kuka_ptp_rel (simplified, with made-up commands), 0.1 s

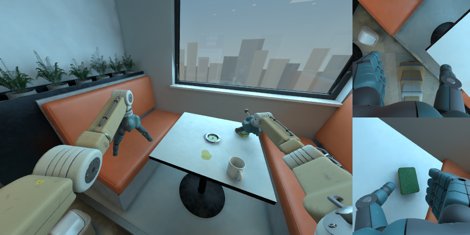R joints 28 59 47 44 -49 77, 613 -822 901, 54 -41 -73, -29 -91 29, 91, tips 0 -60 180, 43 57 184, 14 57 184, -14 57 184, -43 57 184. L joints 78 -3 35 12 -106 115, 680 -2 982, 0 0 -100, 0 -100 0, 156, tips 0 97 180, 43 -93 183, 14 -93 183, -14 -93 183, -43 -93 183. Torso joints 508. Camera 112 -40 1432, 81 -32 -49, -37 -93 0

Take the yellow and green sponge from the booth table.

R: PTP_REL {A1 2.23, A2 -0.89, A3 -3.95, A4 -0.02, A5 1.51, A6 -2.37}
R: GRIP(85.6)
R: SET_index({index_x 0.0, index_y 1.0, index_z 0.0})
R: SET_middle({middle_x 0.0, middle_y 1.0, middle_z 0.0})
R: SET_ring({ring_x 0.0, ring_y 1.0, ring_z 0.0})
R: SET_little({little_x 0.0, little_y 1.0, little_z 0.0})
L: PTP_REL {A1 -0.06, A2 -0.01, A3 0.15, A4 -0.02, A5 -0.08, A6 0.02}
